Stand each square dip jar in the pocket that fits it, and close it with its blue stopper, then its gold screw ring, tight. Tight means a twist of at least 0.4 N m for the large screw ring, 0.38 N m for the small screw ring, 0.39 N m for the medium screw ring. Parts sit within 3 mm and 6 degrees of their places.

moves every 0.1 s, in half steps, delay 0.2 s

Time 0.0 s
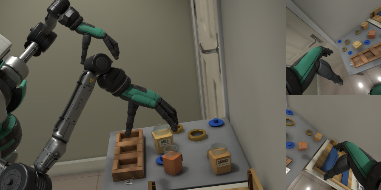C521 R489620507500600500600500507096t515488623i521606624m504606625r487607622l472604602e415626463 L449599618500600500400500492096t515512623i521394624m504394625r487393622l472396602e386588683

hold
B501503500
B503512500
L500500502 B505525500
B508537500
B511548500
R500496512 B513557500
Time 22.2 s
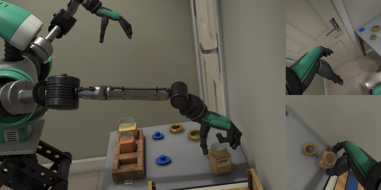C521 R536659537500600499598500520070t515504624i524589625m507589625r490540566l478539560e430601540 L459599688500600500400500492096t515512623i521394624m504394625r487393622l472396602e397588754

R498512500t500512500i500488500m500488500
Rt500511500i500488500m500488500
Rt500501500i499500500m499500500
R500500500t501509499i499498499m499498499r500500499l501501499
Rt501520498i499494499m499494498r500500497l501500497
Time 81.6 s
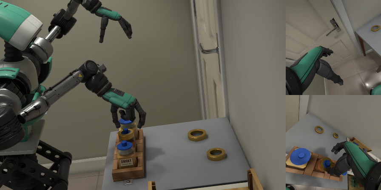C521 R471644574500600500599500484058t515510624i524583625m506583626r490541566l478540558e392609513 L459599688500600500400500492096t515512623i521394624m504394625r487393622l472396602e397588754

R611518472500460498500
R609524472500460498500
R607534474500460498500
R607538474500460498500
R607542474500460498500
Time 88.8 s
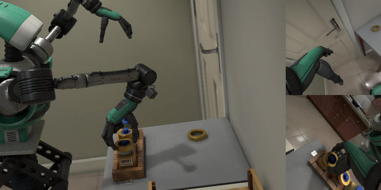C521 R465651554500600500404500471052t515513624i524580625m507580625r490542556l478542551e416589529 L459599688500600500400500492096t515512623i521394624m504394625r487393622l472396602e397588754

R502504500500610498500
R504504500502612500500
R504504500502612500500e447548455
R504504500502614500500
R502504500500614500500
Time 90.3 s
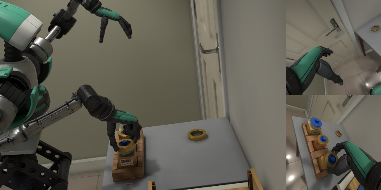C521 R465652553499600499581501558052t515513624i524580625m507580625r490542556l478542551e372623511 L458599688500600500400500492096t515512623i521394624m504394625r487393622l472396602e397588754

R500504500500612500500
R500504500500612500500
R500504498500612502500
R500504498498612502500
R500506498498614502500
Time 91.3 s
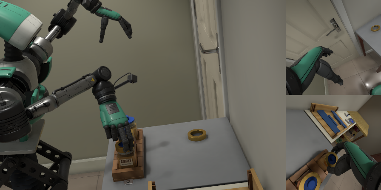C521 R465652553501600501534501406052t514513624i524580625m507580625r490542556l478542551e397606515 L459599688500600500400500492096t515512623i521394624m504394625r487393622l472396602e397588754

R498504500500612502500t502514498i499494499m500494499e551432551
R498504500500594500500t501505500i500498500m500498500e537458539
R500504500500570500500t500499500i500501500m500501500e523462532
R500502498500540500500i500501500m500501500e510468522
R500502498500518500500t500498500i500502500m500502500
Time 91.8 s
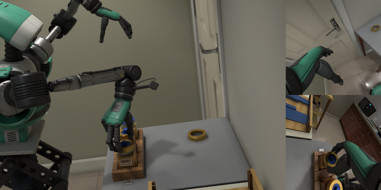C521 R465652553501600500441500420053t515512624i524581625m507580625r490542556l478542551e412590526 L459599688500600500400500492096t515512623i521394624m504394625r487393622l472396602e397588754

Rt500498500i500502500m500502500
Rt501496500i500505500m500505500r500499502l500499501
Rr500497503l500500503
Rr500498506l500499504
R500494502500488500500t500499500l501498506
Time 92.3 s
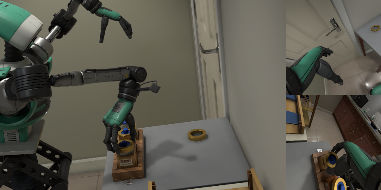C521 R465653553501600500431500428061t514508624i524585625m507585625r490542557l478542551e413586529 L459599688500600500400500492096t515512623i521394624m504394625r487393622l472396602e397588754

R500486502500466500500r500500503
R500480502500436500500r500500502l500499502
R498482500500408502500t500501500r500500502l500500502
R498488500500390502500r500500502e447538451
R498494500502384500500r500500502e435566441
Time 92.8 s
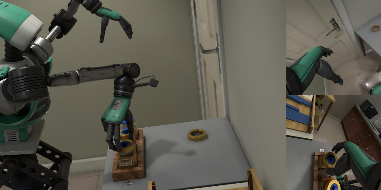C521 R465650553500600500456500410065t515506624i524586625m507586625r490540563l478540558e411586527 L459599688500600500400500492096t515512623i521394624m504394625r487393622l472396602e397588754

R500500500502384500500r500500502l501499501e427592439
R500500500500384498500
R500500498500384498500
R500498500500382498500
R500500500500382498500
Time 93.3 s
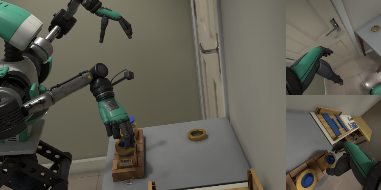C521 R465649553500600501553501415064t515507624i524586625m507586625r490540566l479539560e394603514 L459599688500600500400500492096t515512623i521394624m504394625r487393622l472396602e397588754

R500500498500384498500
R502500498500384500500
R504500498502384500500
R504500500502384498500
R502500500502384498500
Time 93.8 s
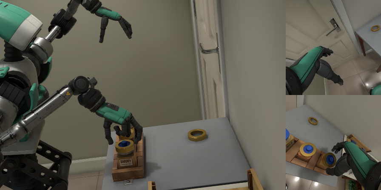C521 R465649552499600499600501500064t515507624i524586625m507586625r490540566l479539560e372625511 L459599688500600500400500492096t515512623i521394624m504394625r487393622l472396602e397588754

R502500500502384500500e532474495
R504498500502384500500
R504500500502384500500
R504498500502384500500
R502500500500384500500
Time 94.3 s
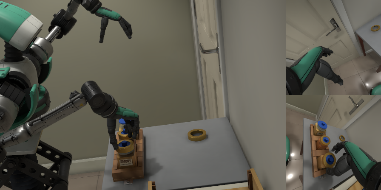C521 R465649552500600499561501579064t515507624i524586625m507586625r490540566l479539560e376622511 L459599688500600500400500492096t515512623i521394624m504394625r487393622l472396602e397588754

R500500502500382500500
R500502502500382500500
R500506504500384500500
R500512502500394500500
R500518502500412500500
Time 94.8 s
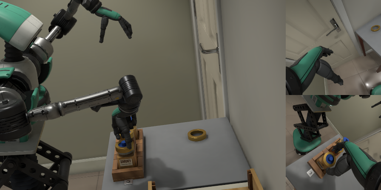C521 R466649553501600500455500589064t515507624i524586625m507586625r490540566l479539560e398605515 L459599688500600500400500492096t515512623i521394624m504394625r487393622l472396602e397588754

R498518500498438500500t500506500i500495500m500495500e534484523
R498512500498470500500e516490512
Rt500506500i500495500
R500502498500500500500t500505500i499500500m500495500
Rt500503500i499498500m500499500
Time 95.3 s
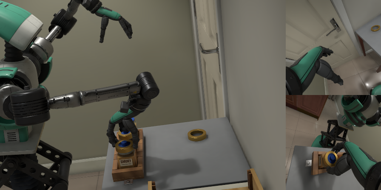C521 R466652553500600500414500551056t515512624i524583625m507583625r490540566l479539560e410600522 L459599688500600500400500492096t515512623i521394624m504394625r487393622l472396602e397588754

Rt501509500i499495500m500496500r500501498l500501498
Rt501515499i500491500m500493499r500500497l500500497
R500502500500504500500t502519497i499489499m499490498l501500497
R500502500500522500500t502526494i499485498m499487497r500500497l501500497
R500502500500546500500t503527494r500500497
R500502498500574500500i499484498m500486497l500500498
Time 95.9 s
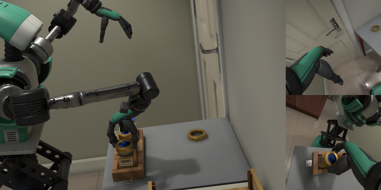C521 R466652553500600500414500552052t514514624i524582625m506581625r490540563l479539557e410600522 L459599688500600500400500492096t515512623i521394624m504394625r487393622l472396602e397588754

R500502498500596500500t502525495i499485498r500500497l500500498
R500502498500608500500t502522496i499487499m500488498l500500498
R500502498500610498500t502519497i498489499m500491499r500501497l500501498
R500502498500610498500t502516498i498491499m500492499l500501498
R500502500502612500500t502514498i498492499m500493499
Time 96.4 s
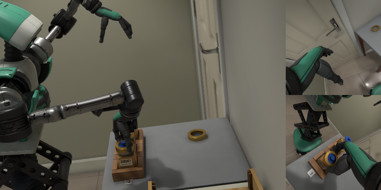C521 R466653553500600499463500593051t514515624i525581625m506580625r490540559l479539554e398606515 L459599688500600500400500492096t515512623i521394624m504394625r487393622l472396602e397588754

R500502500502612500500t501513498m500494499r499501499l500501499e410562490
R498502500500610500500t501514498l500501499
R498500502500610498500t501518498i499491500m500493499r499501499
R498500502500610500500t502522497i499490500m500492499r500502499e442536503
R498502502500610500500t503523496i499490499m500491498
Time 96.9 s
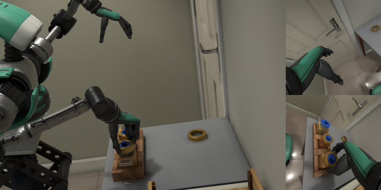C521 R465653552499600500556501583052t515513624i524580625m506580625r490541557l478541552e376620510 L459599688500600500400500492096t515512623i521394624m504394625r487393622l472396602e397588754

R498502502500610500500
R498502502498610500500t503521497e514490500
R500502504498610502500t503523496i499489499m500490498
R500502504498610502500t504529494i499486498m500487497
R500504502498608502500t505530493i499485498
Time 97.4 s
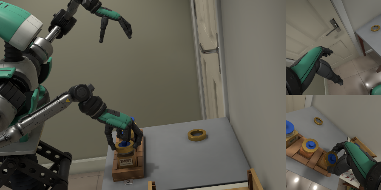C521 R465653552500600500600500492052t514514624i524581625m506580625r490543556l478541551e368624511 L459599688500600500400500492096t515512623i521394624m504394625r487393622l472396602e397588754

R500504502498594502500
R500504502498574502500
R500502502498556502500
R500502502498544502500
R500504500498540502500
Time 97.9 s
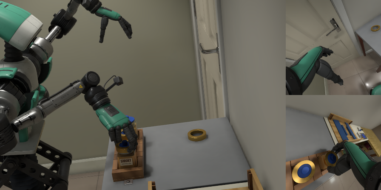C521 R465653553501600501564500423051t513514624i524581625m506580625r490543556l478541551e386613511 L459599688500600500400500492096t515512623i521394624m504394625r487393622l472396602e397588754

R500502500500538502500e538474515
R500502502500536502500
R502502502500536502500
R500502502498538504500t507530494m499486497
R502502502500538502500
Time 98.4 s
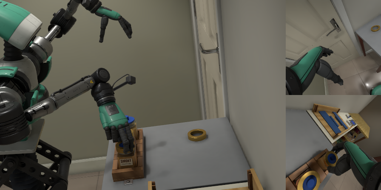C521 R465653553501600500535500406051t513515624i525581625m506580625r490543556l478541551e396607514 L459599688500600500400500492096t515512623i521394624m504394625r487393622l472396602e396587754

R502502502500528502500
R500502500500520502500t508529494m500487497e514488510
R500502500500514502500
R502502500500514502500t508528494
R502502500500512502500e510488508
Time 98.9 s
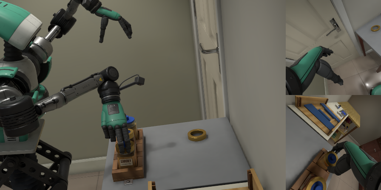C521 R465653553500600500511500401051t513515624i525581625m506580625r490543556l478541551e403604517 L459599688500600500400500492096t515512623i521394624m504394625r487393622l472396602e397587754

R502502500500512502500
R500500500500498500500
hold
Rt509528494i497485498
R502500500
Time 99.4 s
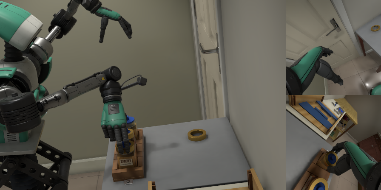C521 R465653553500600500506500400051t513515624i525581625m506580625r490543556l478541551e404602518 L459599688500600500400500492096t515512623i521394624m504394625r487393622l472396602e397588754

hold
Rt509536490i497481497m500484496
R502500500500504500500t509545485i497476495m500479494
R502500500500506500500t509545484
R502500500500510500500t510547483i497474494m500477493
R500500498500512500500e506488506
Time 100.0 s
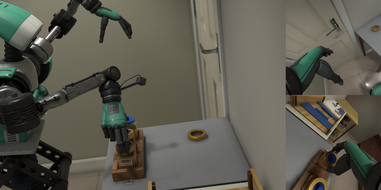C521 R465653553501600500506500400050t513515624i524581625m506580625r490543556l478541551e404602518 L459599688500600500400500492096t515512623i521394624m504394625r487393622l472396602e397588754

R500500498500512502500
R502500500500510502500
R500500500500508500500t513545484i497475495m499478494
R500500500500506500500t514543485i497476495m499479494
R500500498500506500500t515542486i497477495
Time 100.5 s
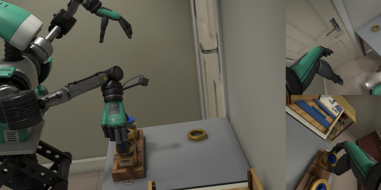C521 R465653553500600500499500400050t511515624i524580625m507580625r490543556l478541551e405600519 L459599688500600500400500492096t515512623i521394624m504394625r487393622l472396602e397588754

Rt515541487m499480495
R500500500500500500500i496478496
hold
hold
hold
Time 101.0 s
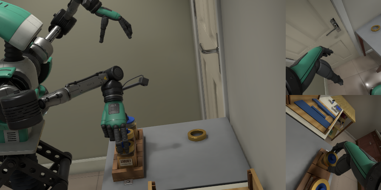C521 R465653553500600500500500400050t511515624i525580625m506580625r490543556l478541551e405600519 L459599688500600500400500492096t515512623i521394624m504394625r487393622l472396602e397588754

Rt515541487
Rt514537489i497479496m499482495
R500500500500500500500t507518498i498491499m500492499
R500500500500492500500t499500500i500501500m500500501
R500498500500492500500t500499500m500501500
Rt500499500i500502500m500501500
Rt500499499i500502500m500502499
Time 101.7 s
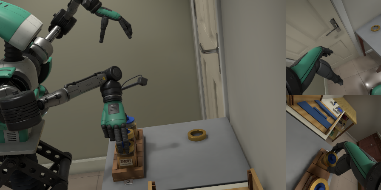C521 R465653553500600500504500400053t511513624i525581625m506581626r490543556l478541551e405601519 L459599688500600500400500492096t515512623i521394624m504394625r487393622l472396602e397588754

R500496500t500497500i500504500m500504500
Rt502490500i500508500m500509500r500498504l500500503
Rt503493500i499505500m500507500r500499504l500499503
R500500500t503497500i499501500m500503500r500498507l501498506
Rt502502500i499497500m500498500
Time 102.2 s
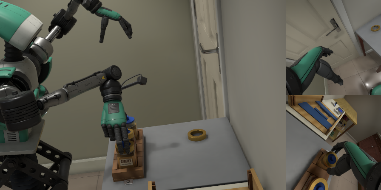C521 R465652553500600499504499400067t512506624i525588626m506588625r490542558l478541553e404601519 L459599688500600500400500492096t515512623i521394624m504394625r487393622l472396602e397588754

Rm500497500r500500503l500500503
R500494500500498500500i500499500r500500502l500500502
R500478500500494500500r500500502l500500502
R510466508500480500500e494484500
R539468527500448500500r500500502e502480506
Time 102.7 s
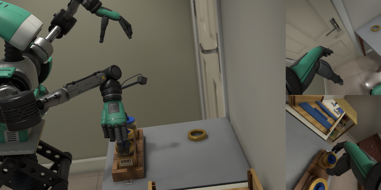C521 R465652553500600500505499400065t515506624i524586625m506587625r490541564l478540558e404601519 L459599688500600500400500492096t515512623i521394624m504394625r487393622l472396602e397588754

R565480549500418500500t500496500i500504500m500504500e506484506
R583496562502398500500t500494500i500506500m500506500e508494506
R589508566502388500500e506498504
R591518566502386498500e506506502
R591522566502386498500e512510504
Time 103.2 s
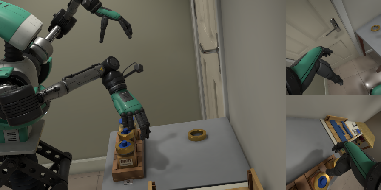C521 R478647563499600500560500420074t515502624i524591626m506591625r490541566l478539559e405597520 L459599688500600500400500492096t515512623i521394624m504394625r487393622l472396602e397588754

R591526566502386498500e520506510
R591526566502388496500
R583526560502396496500
R577528554502404496500
R573526551504410498500
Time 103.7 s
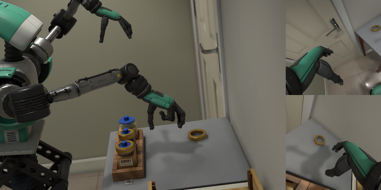C521 R501653579499600499600501506077t515501624i524592625m506593625r490541566l478539559e411598523 L459599688500600500400500492096t515512623i521394624m504394625r487393622l472396602e397588754

R573528549502412498500
R569530547502416498500e579560568
R559532543502426498500e574566575
R545532535504442498500
R530524523502464498500
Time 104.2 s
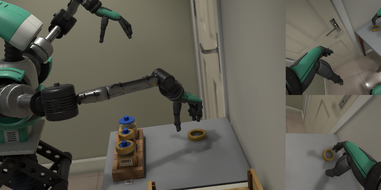C521 R519660592499600499567501574077t515501624i524592625m506593625r490541566l478539559e427605536 L459599688500600500400500492096t515512623i521394624m504394625r487393622l472396602e397588754

R516516514500484498500
R506508506
R502504502
hold
hold
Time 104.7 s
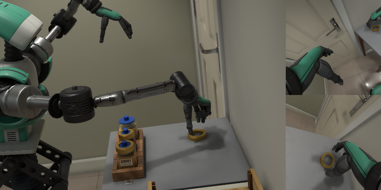C521 R525665596500600500549500587077t515501624i524592625m506593625r490541566l478539559e437613547 L459599688500600500400500492096t515512623i521394624m504394625r487393622l472396602e397588754

hold
R500514502
R500528502500498500500
R500536502
R500534500t500503500i500498500m500497500
R500524500t500509500i500492500m500492500
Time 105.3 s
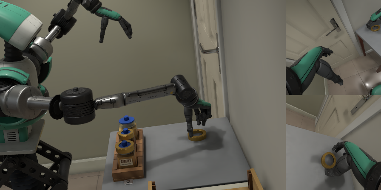C521 R525669597500600500548500588077t515501624i524592625m506593625r490541566l478539559e437614548 L459599688500600500400500492096t515512623i521394624m504394625r487393622l472396602e397588754

R500512500t500505500i499500500m500496500
R500502500t501506500i500498500m500498500r500500499
Rt500501500i500498500m500498500r500499500
Rt500504500m500495500
Rt500505500i500496500
Rt501500500i500496500m500499500
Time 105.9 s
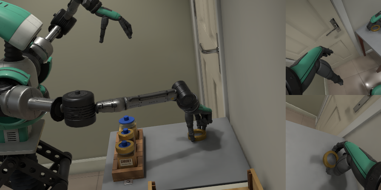C521 R525673597500600500548500588065t515508624i524588626m506587625r490540566l478539559e437617549 L459599688500600500400500492096t515512623i521394624m504394625r487393622l472396602e397588754

Ri500501500
Rt500507500i500498500m500496499r500501499
R498490500500494500500t500516499i499495500m500493499r500500497l501500497
R496476500500484500500t500519499i499491500m500491499
R486460500500462500500r500500497
